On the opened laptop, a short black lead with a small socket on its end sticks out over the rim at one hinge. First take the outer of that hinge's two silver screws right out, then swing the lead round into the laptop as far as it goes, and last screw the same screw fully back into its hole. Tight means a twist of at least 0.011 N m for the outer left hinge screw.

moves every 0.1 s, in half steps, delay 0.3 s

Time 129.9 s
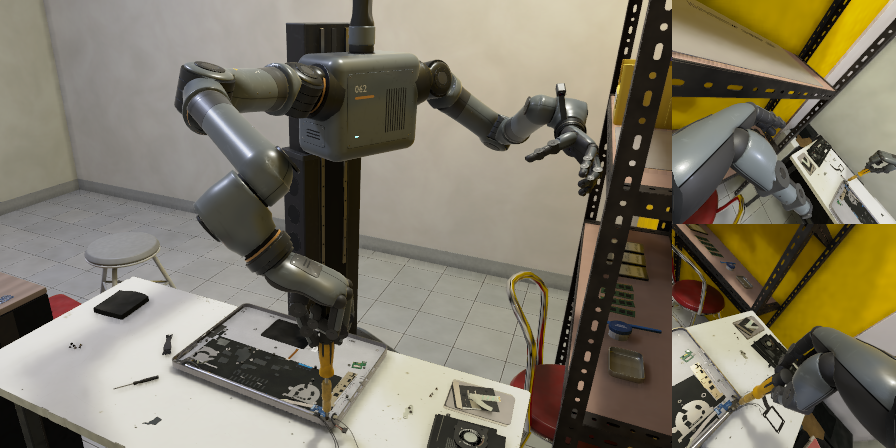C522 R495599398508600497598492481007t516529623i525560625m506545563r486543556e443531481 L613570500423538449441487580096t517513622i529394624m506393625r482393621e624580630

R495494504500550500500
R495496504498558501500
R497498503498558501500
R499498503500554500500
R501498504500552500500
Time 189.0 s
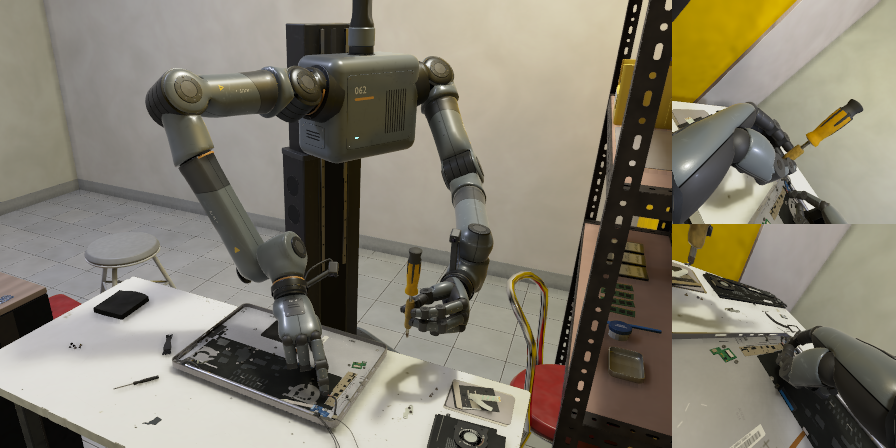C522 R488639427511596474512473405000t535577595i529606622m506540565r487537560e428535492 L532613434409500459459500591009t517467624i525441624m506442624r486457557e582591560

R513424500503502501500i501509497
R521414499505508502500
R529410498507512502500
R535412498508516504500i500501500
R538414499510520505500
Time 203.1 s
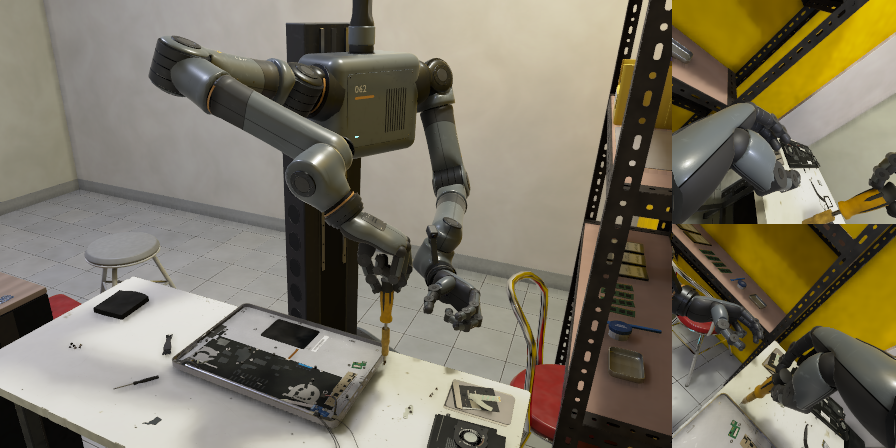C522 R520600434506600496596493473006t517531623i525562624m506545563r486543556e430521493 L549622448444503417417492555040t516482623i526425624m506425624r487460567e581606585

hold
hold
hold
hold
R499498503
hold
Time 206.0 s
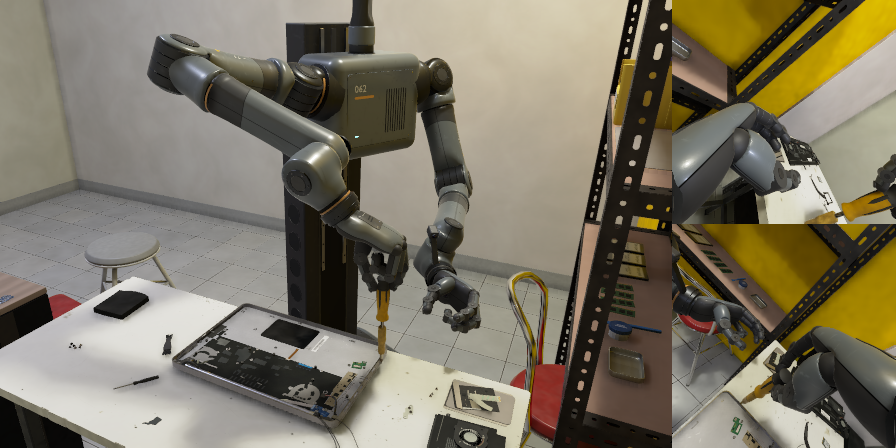C522 R518600435506600496596493473006t517531623i525562624m506545563r486543556e429520494 L548623448443504418418491557040t516482623i526425624m506425624r487460567e583606584

hold
hold
hold
hold
hold
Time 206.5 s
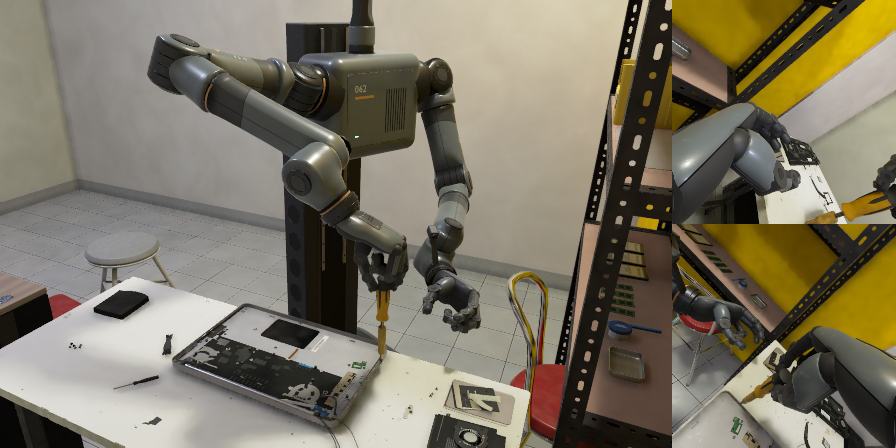C522 R518600435506600496596493473006t517531623i525562624m506545563r486543556e429520494 L548623448443504418418491557040t516482623i526425624m506425624r487460567e583606584

hold
hold
hold
hold
hold
hold
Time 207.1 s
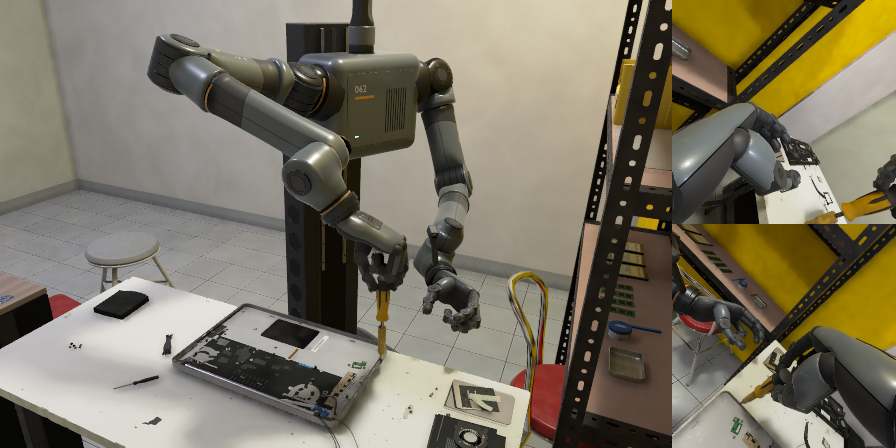C522 R518600435506600496596493473006t517531623i525562624m506545563r486543556e429520494 L548623448443504418418491557040t516482623i526425624m506425624r487460567e583606584

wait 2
R502498499
R502494499
R500492500t503515495i499486495
R500492500
R500494500
R500494500
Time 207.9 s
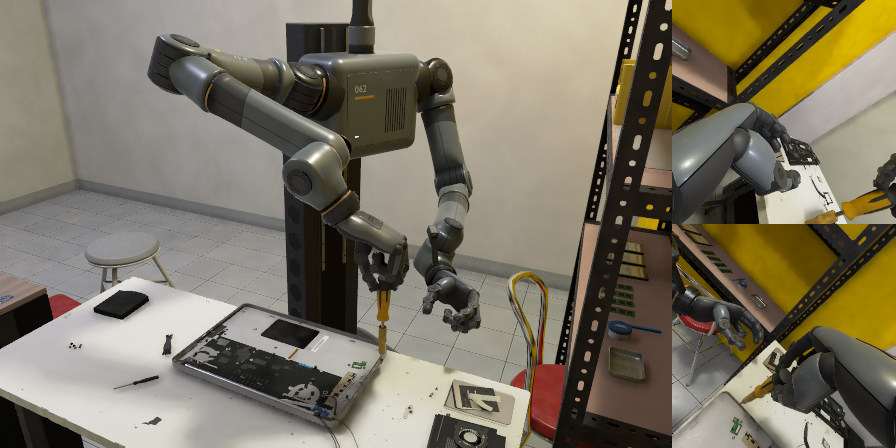C522 R518600434506600496596493473006t517531623i525562624m506545563r486543556e429520494 L548623448443504418418491557040t516482623i526425624m506425624r487460567e583606584

hold
hold
R501498502
hold
R500498500
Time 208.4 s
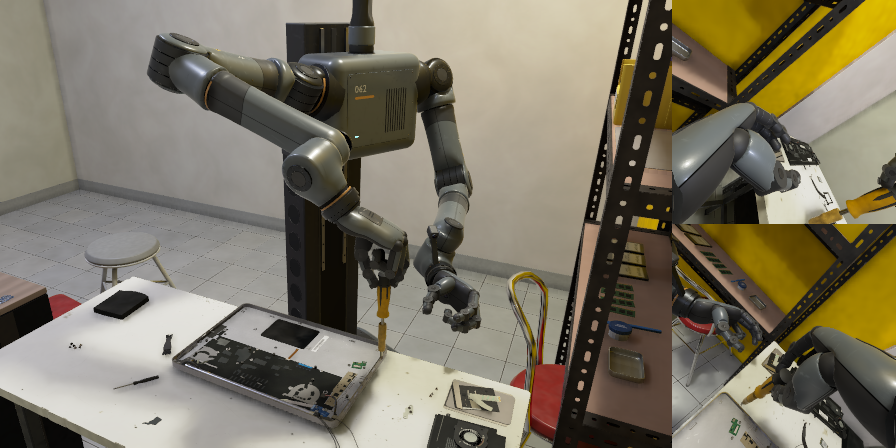C522 R518598434506600496596493473006t517531623i525562624m506545563r486543556e429520495 L548623448443504418418491557040t516482623i526425624m506425624r487460567e583606584

hold
hold
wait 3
R502500499501504502500
R502500499501510502500
R503500501500518500500
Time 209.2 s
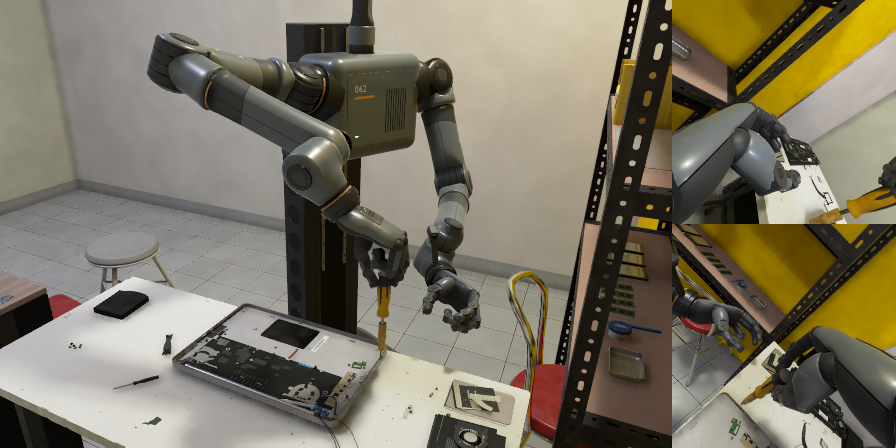C522 R518598435506600496596493473006t517531623i525562624m506545563r486543556e429520495 L548623448443504418418491557040t516482623i526425624m506425624r487460567e583606584

R501500502500524500500
R501500502500528500500
R503500501500532500500
R503500503500534500500
R503500501499534498500
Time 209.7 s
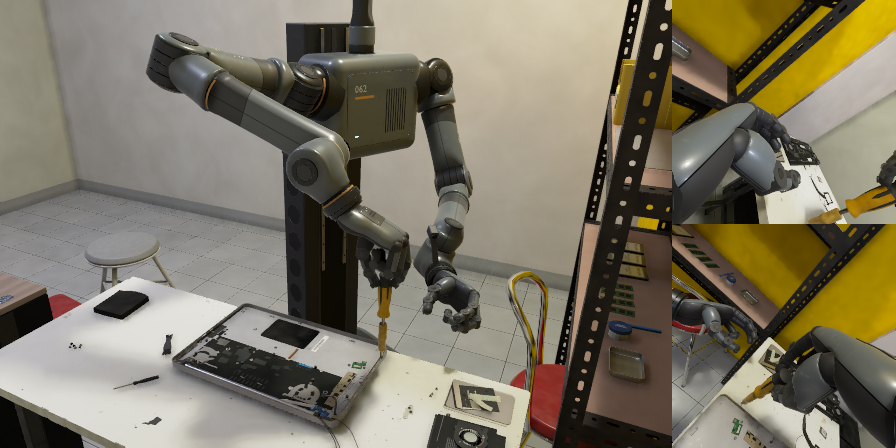C522 R519598434505600496593494464006t517531623i525562624m506545563r486543556e428520495 L548623448443504418418491557040t516482623i526425624m506425624r487460567e583606584

R501500502499534498500
R501500502500534500500
R502500499500536500500
R502500499500536500500
R502500499500534500500
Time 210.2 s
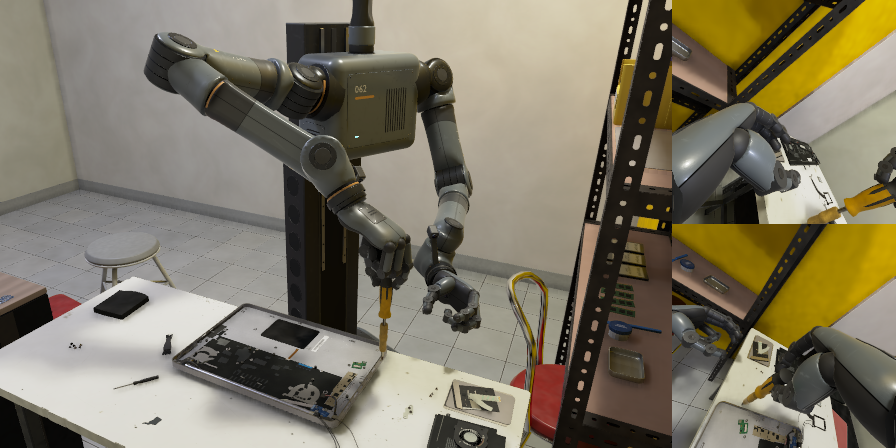C522 R519599434504600494578493438006t517531623i525562624m506545563r486543556e427520497 L548623448443504418418491557040t516482623i526425624m506425624r487460567e583606584

R502500499500532500500
R501500502500530500500
R501500502500526500500
R503500501500518500500e509502490
R500500500498510501500
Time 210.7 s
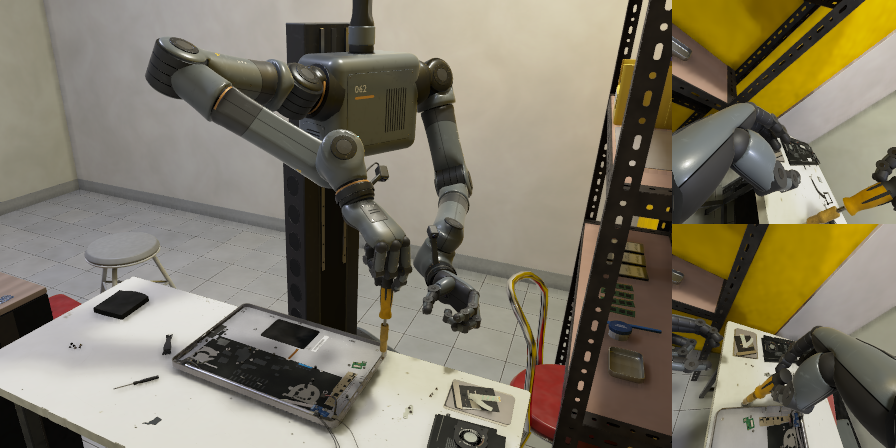C522 R519599434502600493553493416006t517531623i525562624m506545563r486543556e428522495 L548623448443504418418491557040t516482623i526425624m506425624r487460567e583606584

R500498500498504501500
hold
hold
R500500500
R500502500
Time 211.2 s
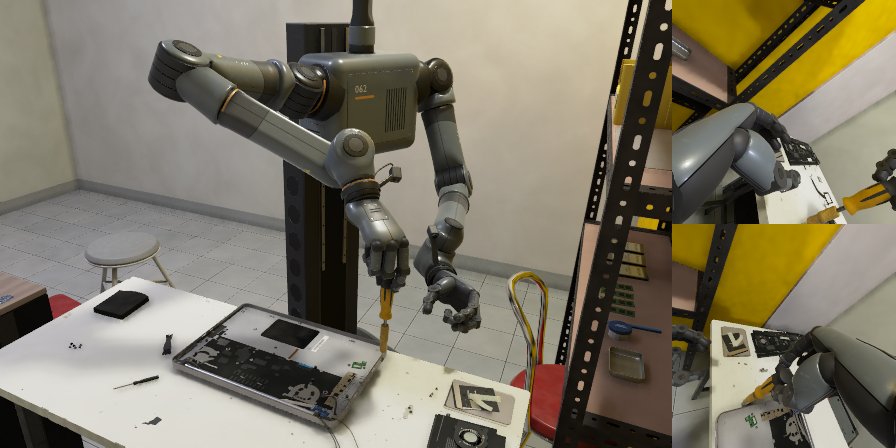C522 R519599434500600492537493408006t517531623i525562624m506545563r486543556e430523493 L548623448443504418418491557040t516482623i526425624m506425624r487460567e583606584

R498502501
R498502501
hold
R499500503
R499500503
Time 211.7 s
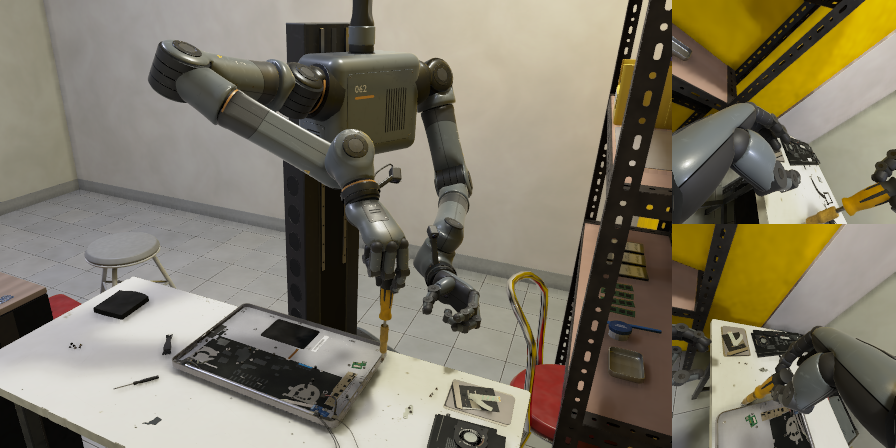C522 R519599434500600492537493408006t517531623i525562624m506545563r486543556e430523493 L548623448443504418418491557040t516482623i526425624m506425624r487460567e583606584

hold
hold
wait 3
R498498501
hold
R500498500
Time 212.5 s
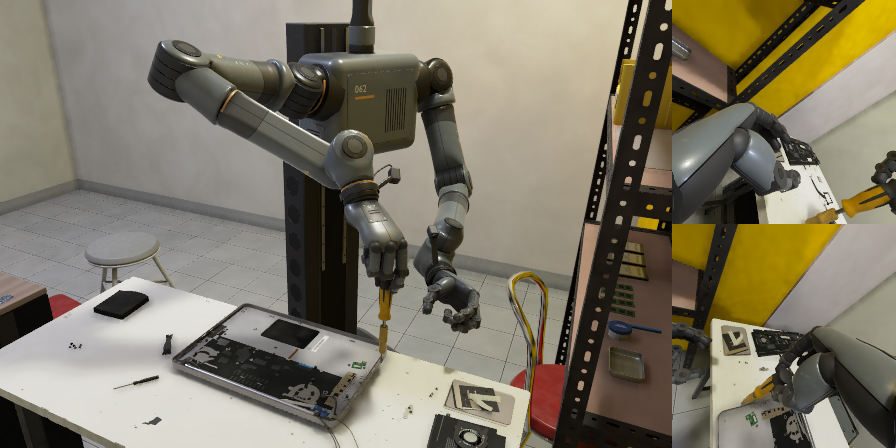C522 R519600435500600492537493408006t517531623i525562624m506545563r486543556e430523493 L548623448443504418418491557040t516482623i526425624m506425624r487460567e583606584

R500496500
hold
hold
R501498502
hold
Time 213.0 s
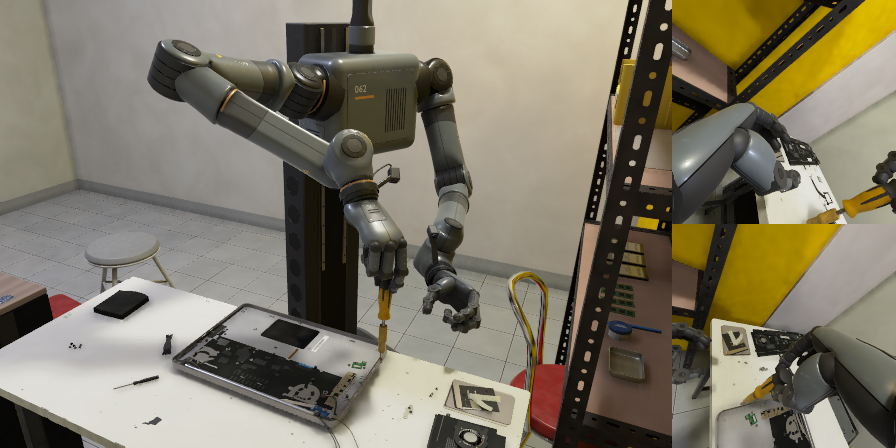C522 R518599435500600492537493408006t517531623i525562624m506545563r486543556e429523493 L548623448443504418418491557040t516482623i526425624m506425624r487460567e583606584

R498496501
hold
hold
hold
hold
hold
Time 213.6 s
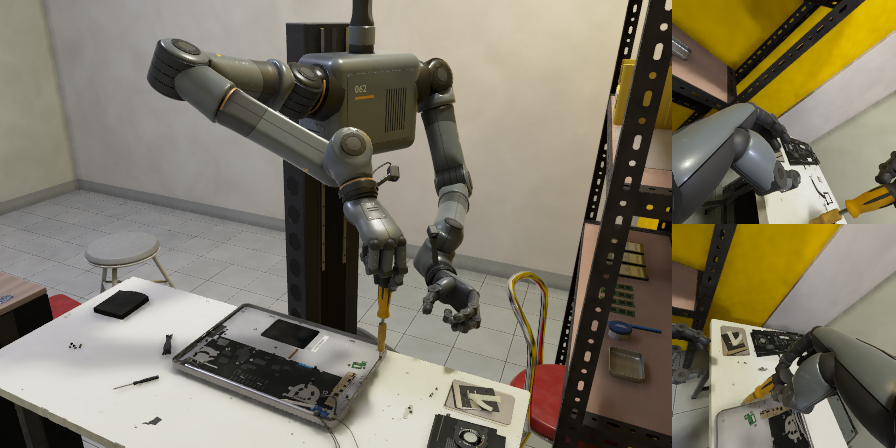C522 R518599435500600492537493408006t517531623i525562624m506545563r486543556e429522494 L548623448443504418418491557040t516482623i526425624m506425624r487460567e583606584

R501502502
hold
hold
hold
hold
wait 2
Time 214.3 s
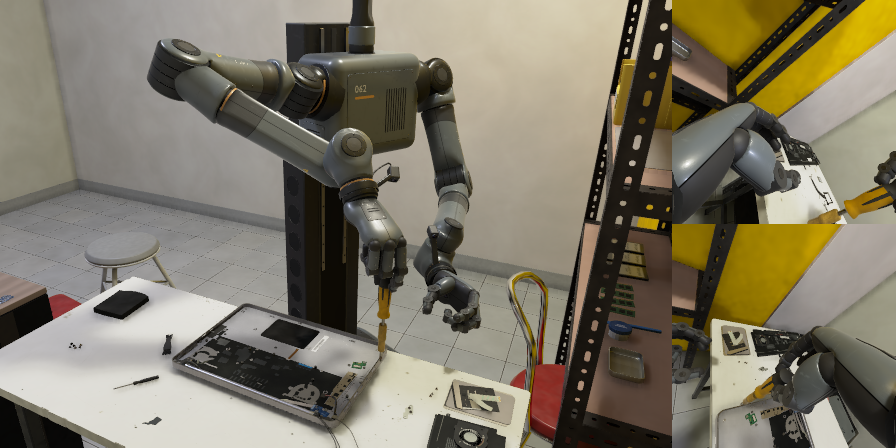C522 R518599435500600492537493408006t517531623i525562624m506545563r486543556e429522493 L548623448443504418418491557040t516482623i526425624m506425624r487460567e583606584

R502498499
R504498499t505515495
R504498499
R504496499
R503494497
R502488495
R501484496500498500500
R495480491500492500500
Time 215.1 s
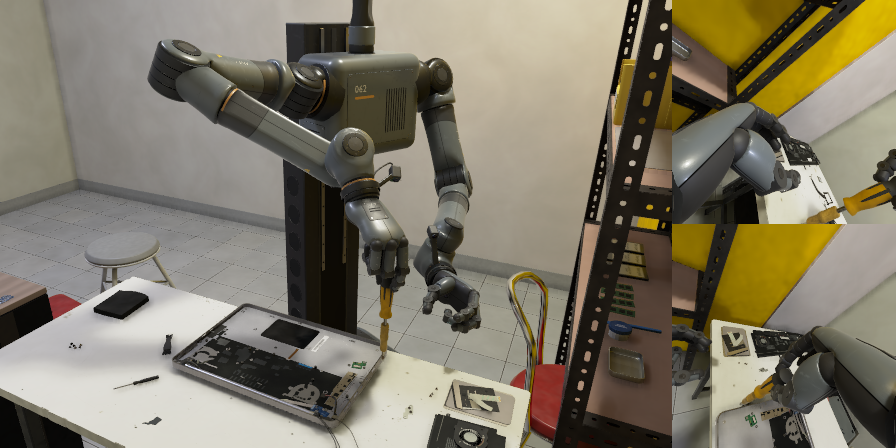C522 R519599435500600492537493408006t518531623i525562624m506545563r486543556e430523493 L548623448443504418418491557040t516482623i526425624m506425624r487460567e583606584

R489480487502486499500
R480480480502478499500
R474484475500472500500
R472488468500466500500
R472490463502464499500
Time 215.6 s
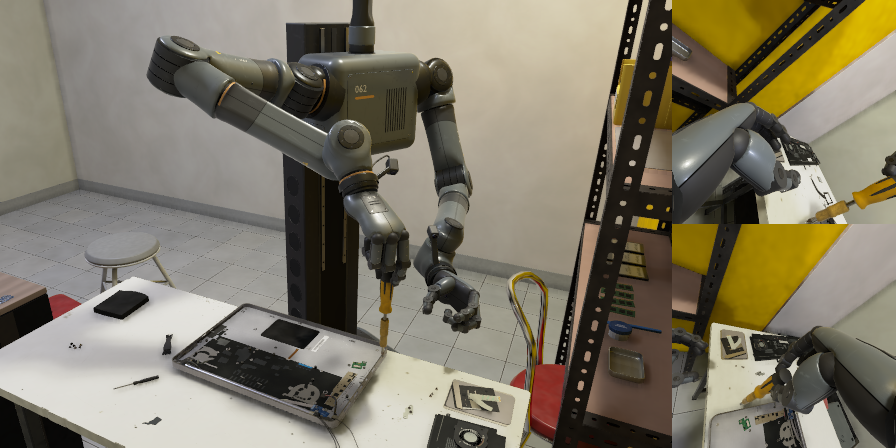C522 R518595432501600493543493410006t518531623i525562624m506545563r486543556e429521495 L548623448443504418418491557040t516482623i526425624m506425624r487460567e583606584

R473490461502464499500
R475494460500464500500
R475498458500464500500
R472498457501464502500
R471502455501464502500
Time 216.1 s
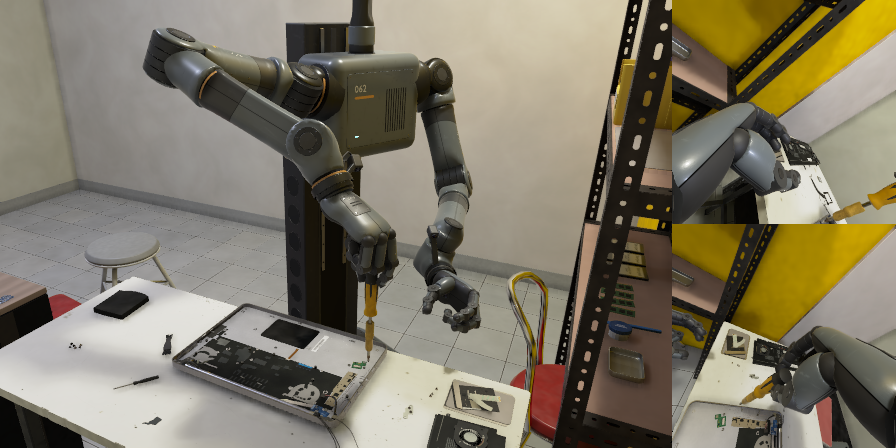C522 R511591423503600495568494427006t518531623i525562624m506545563r486543556e426518498 L548623448443504418418491557040t516482623i526425624m506425624r487460567e583606584

R471504455500464500500t503515495
R471506455502464499500
R471508455502466499500e536518464
R475510460500472500500
R479508465500476500500
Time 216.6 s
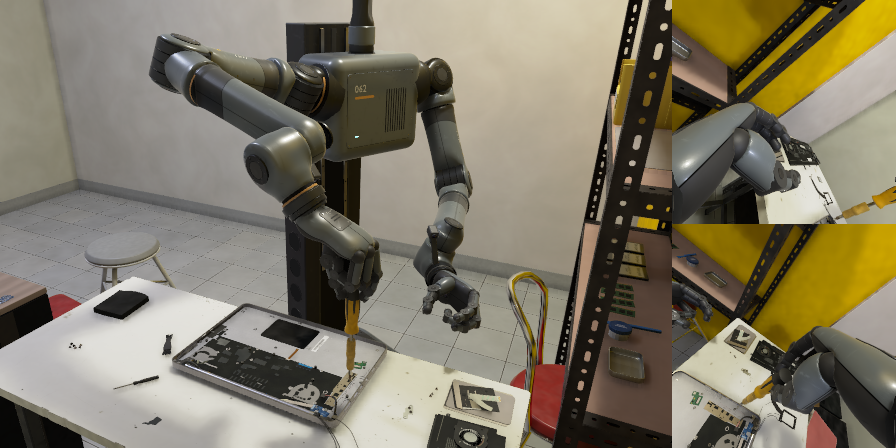C522 R503591412504600497589494454006t518531623i525562624m506545563r486543556e431520493 L548623448443504418418491557040t516482623i526425624m506425624r487460567e583606584

R482510473501484502500
R486512479500490500500
R491512486
R494510489500498500500
R495506493
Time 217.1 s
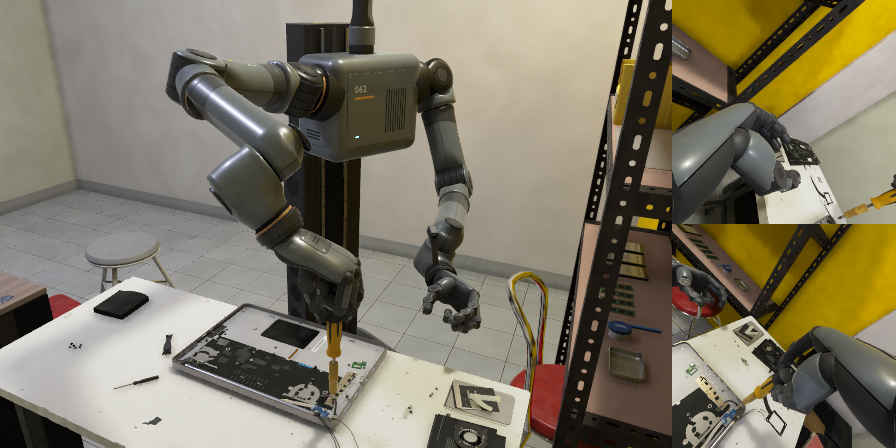C522 R497594401506600499597494477006t517531623i525562624m506545563r486543556e440526484 L548623448443504418418491557040t516482623i526425624m506425624r487460567e583606584

R497504497
hold
hold
hold
R500500500
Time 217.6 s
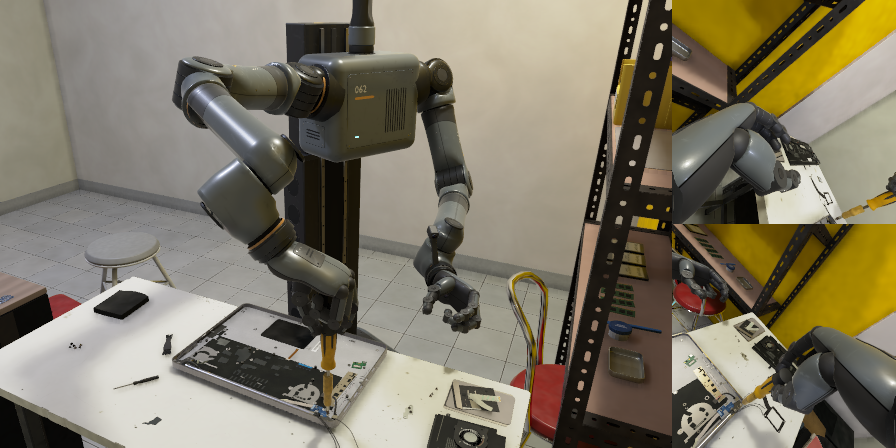C522 R495596399506600499598494480006t517531623i525562624m506545563r486543556e442529482 L548623448443504418418491557040t516482623i526425624m506425624r487460567e583606584

R500502500
R500504500500498500500
R500504500
R498504501
R498504501
R500504500
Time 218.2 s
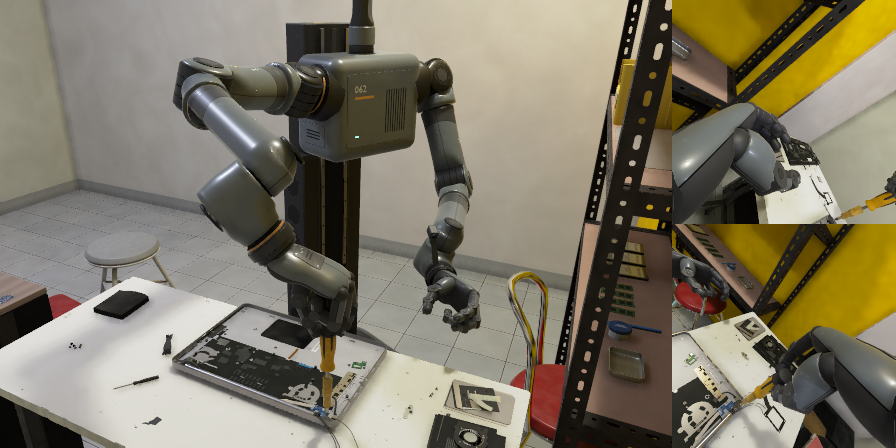C522 R495597399506600499598494480006t517531623i525562624m506545563r486543556e443529482 L548623448443504418418491557040t516482623i526425624m506425624r487460567e583606584

hold
hold
hold
hold
hold
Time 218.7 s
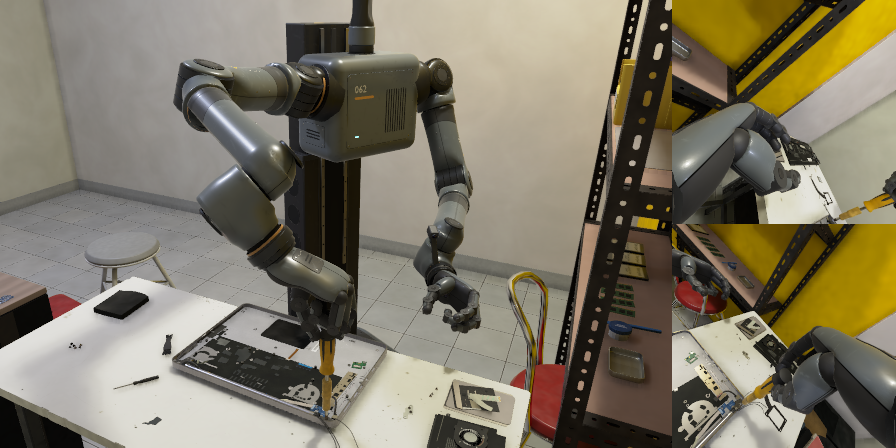C522 R495598399506600499598494480006t517531623i525562624m506545563r486543556e443529481 L548623448443504418418491557040t516482623i526425624m506425624r487460567e583606584

R501500502
hold
R501498502
R501498502
hold
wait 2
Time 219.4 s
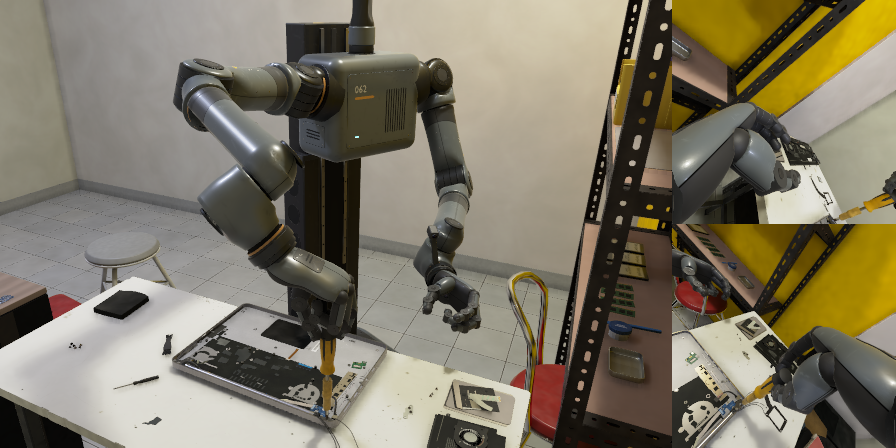C522 R495598399506600499598494480006t517531623i525562624m506545563r486543556e443529482 L548623448443504418418491557040t516482623i526425624m506425624r487460567e583606584

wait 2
R501496502
R501494502
R501490502
R501488504500504500500
R502486506500508500500
R503486509500516500500
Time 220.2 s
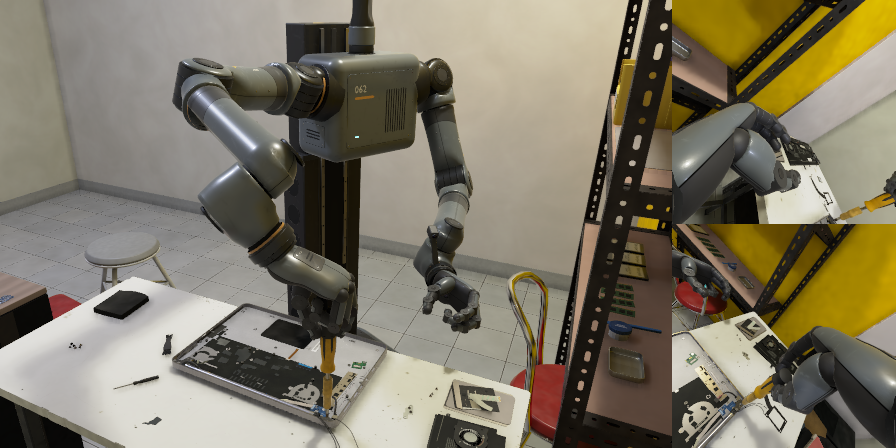C522 R495597399506600499598494480006t517531623i525562624m506545563r486543556e442529482 L548623448443504418418491557040t516482623i526425624m506425624r487460567e583606584

R505488513500522500500
R505490515498528501500
R508492516498534501500
R509494520500536500500
R512494521500536500500
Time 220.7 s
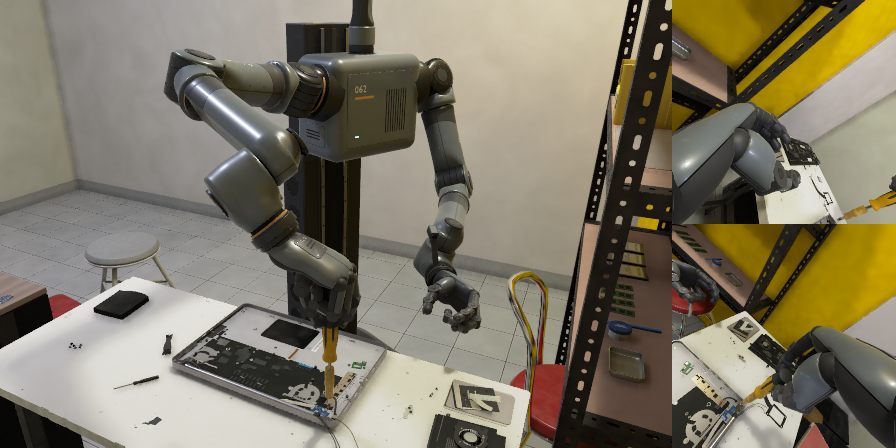C522 R496594401505600498594494467006t517531623i525562624m506545563r486543556e438526485 L548623448443504418418491557040t516482623i526425624m506425624r487460567e583606584

R512496523500536500500
R513496525500538500500t502515495
R514498527500538500500
R514498527500536500500
R514498527500536500500
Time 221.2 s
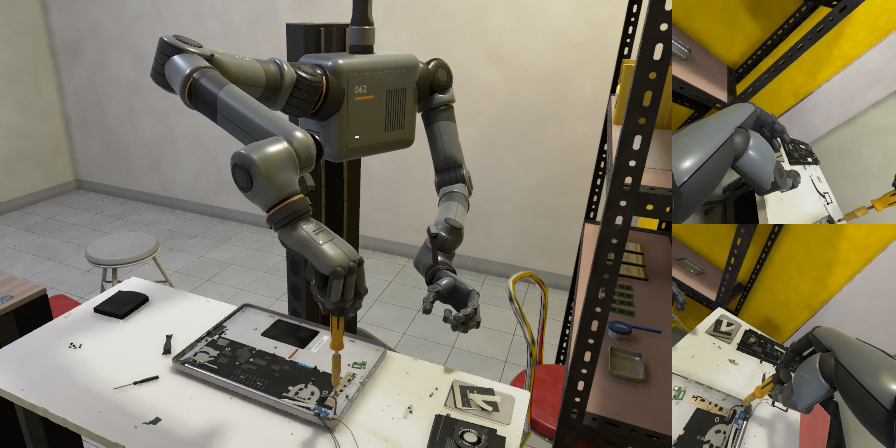C522 R498593406504600497578495437006t517531623i525562624m506545563r486543556e431520492 L548623448443504418418491557040t516482623i526425624m506425624r487460567e583606584

R514498527499538498500
R513500525499538498500
R513498525499538498500
R513500525500538500500
R512500523500536500500
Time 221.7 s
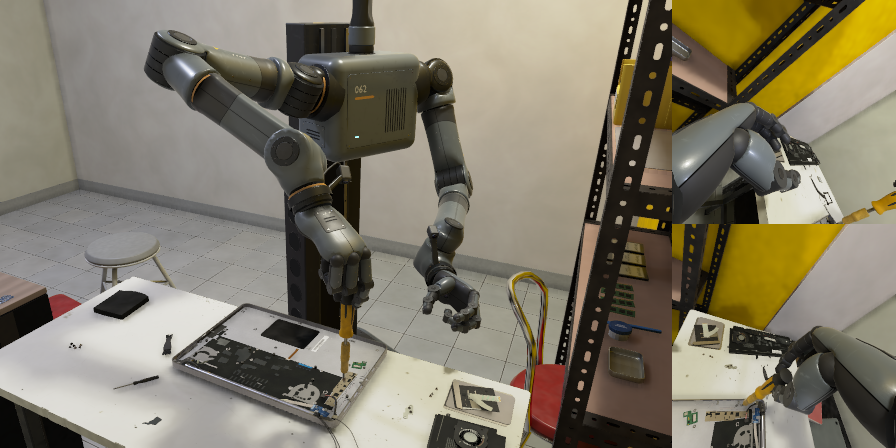C522 R502593414503600495551495414006t516531622i525562624m506545563r486543556e427519497 L548623448443504418418491557040t516482623i526425624m506425624r487460567e583606584

R513500525500536500500
R513500525500536500500
R513500525500538500500t505515496
R513502525500538500500
R513502525501536502500
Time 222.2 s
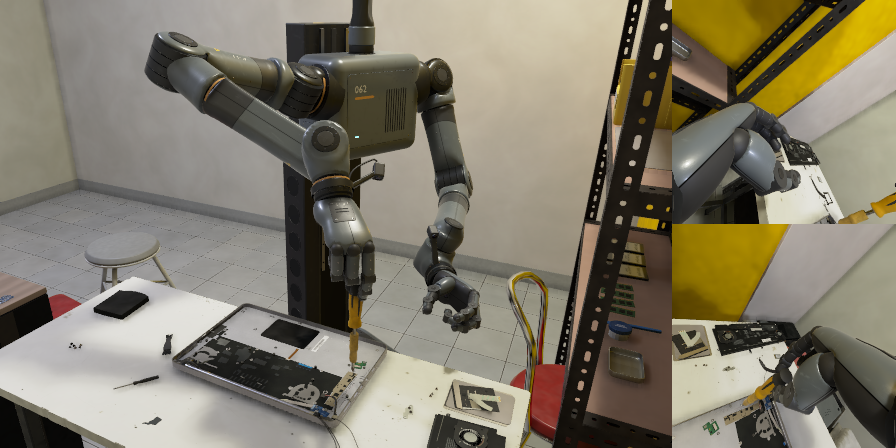C522 R505593420501600494518494402006t516531622i525562624m506545563r486543556e428519496 L548623448443504418418491557040t516482623i526425624m506425624r487460567e583606584

R513504525501536502500
R513504525500536500500e527510474
R513504525500536500500e531504474
R513504525501536502500e532512472
R513506525501536502500e532516472
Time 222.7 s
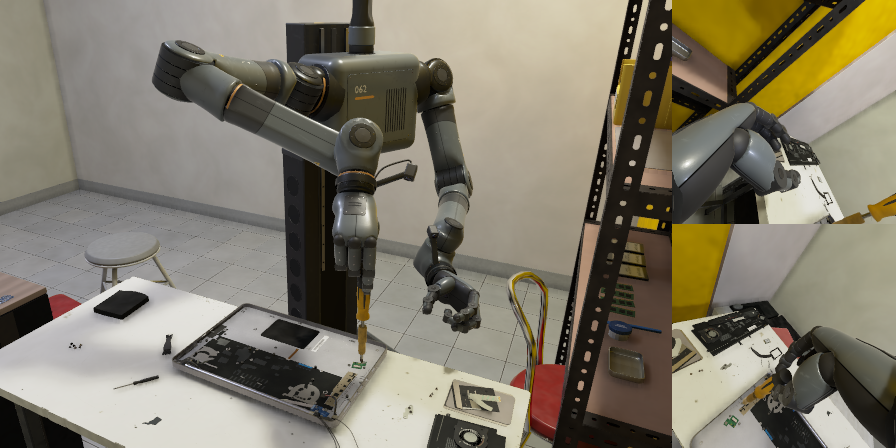C522 R509594427499600494483494402006t517531623i525562624m506545563r486543556e432523491 L548623448443504418418491557040t516482623i526425624m506425624r487460567e583606584

R512508523500534500500
R512506521500530500500
R511506519501524502500
R509508518501518502500
R507508513500512500500
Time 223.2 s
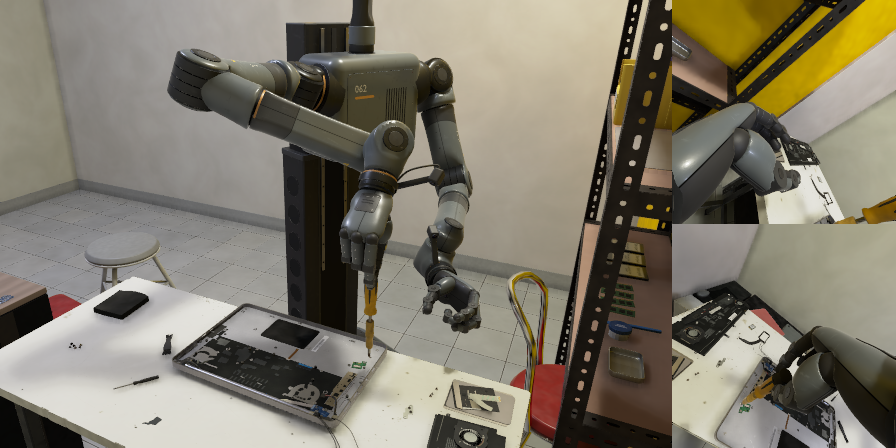C522 R512596433498600495454494411006t517531623i525562624m506545563r486543556e440526483 L548623448443504418418491557040t516482623i526425624m506425624r487460567e583606584

R506508511500506500500
R505506507500504500500
R502504506
hold
hold
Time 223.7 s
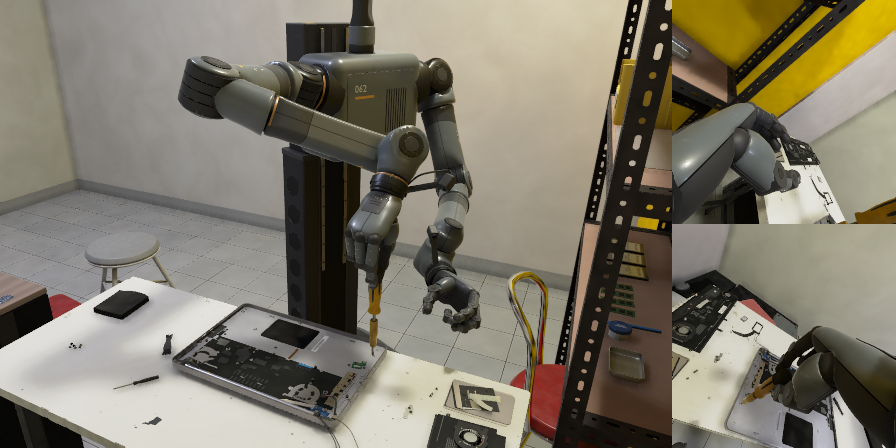C522 R515598438496600495441494420006t517531623i525562624m506545563r486543556e446528480 L548623448443504418418491557040t516482623i526425624m506425624r487460567e583606584

hold
R502500499
hold
R504502499
R506502498
R506502498
hold
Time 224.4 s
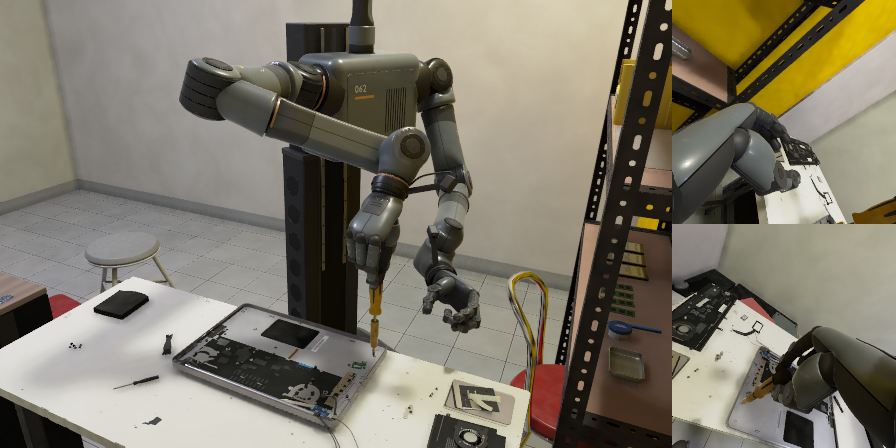C522 R515599438496600495440494420006t517531623i525562624m506545563r486543556e446529480 L548623448443504418418491557040t516482623i526425624m506425624r487460567e583606584

R502500499
R502500499
hold
hold
hold
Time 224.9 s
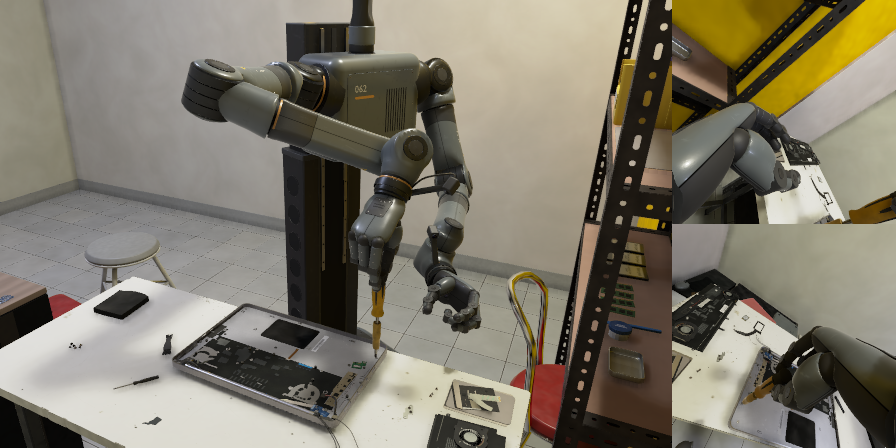C522 R516599438496600495440494420006t517531623i525562624m506545563r486543556e447530479 L548623448443504418418491557040t516482623i526425624m506425624r487460567e583606584

hold
R502498499
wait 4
R502498499
R502496499
hold
hold
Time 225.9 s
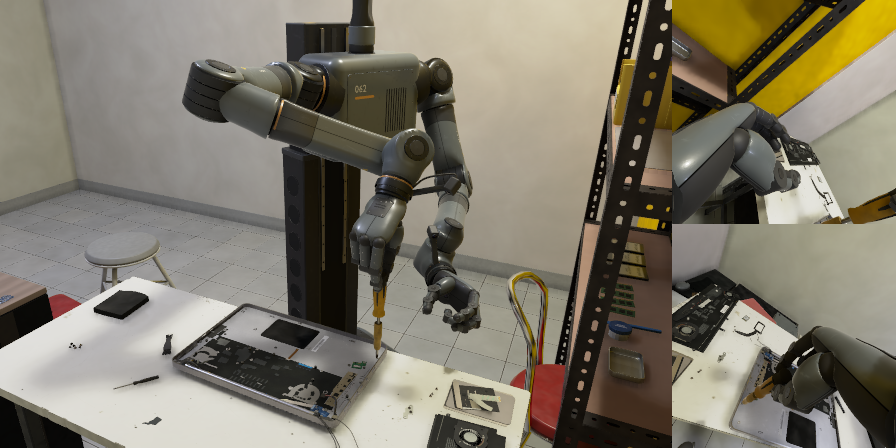C522 R517599437496600495440494420006t517531623i525562624m506545563r486543556e448530479 L548623448443504418418491557040t516482623i526425624m506425624r487460567e583606584

R501498502
hold
R502496499
hold
Rt505515495
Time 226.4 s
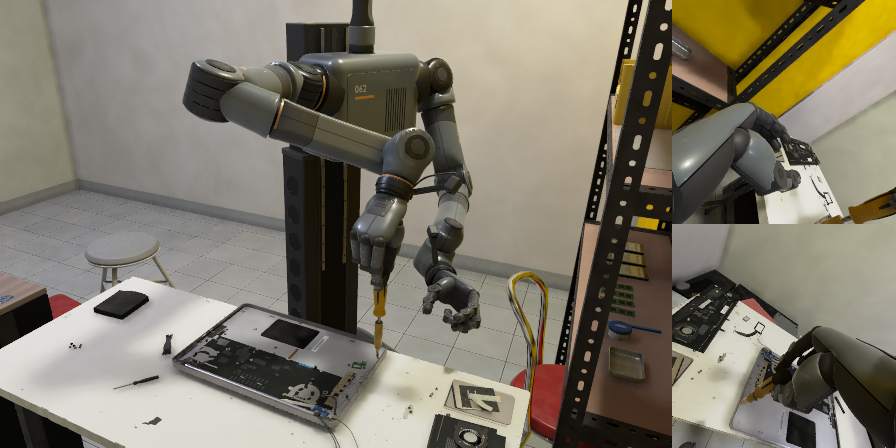C522 R517599437496600495440494420006t517531623i525562624m506545563r486543556e448530479 L548623448443504418418491557040t516482623i526425624m506425624r487460567e583606584

hold
hold
hold
hold
R499498503
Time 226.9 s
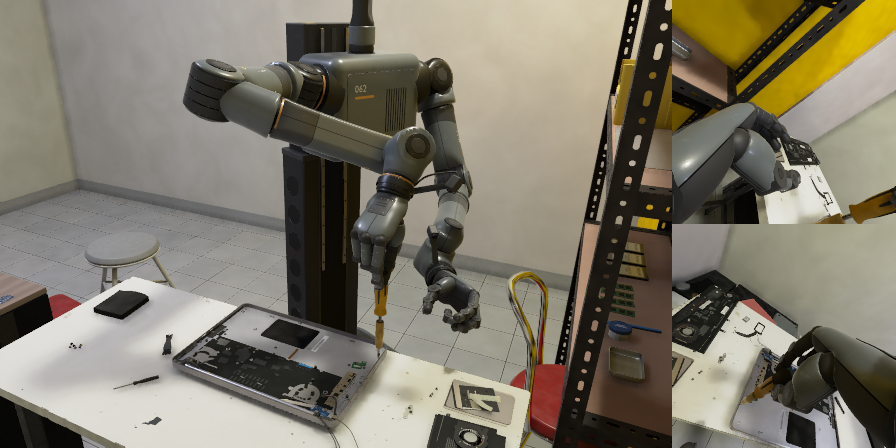C522 R517598437496600495440494420006t517531623i525562624m506545563r486543556e448529479 L548623448443504418418491557040t516482623i526425624m506425624r487460567e583606584

R497498503
R496496501
R496492501
R496490501
R494486500500498500500
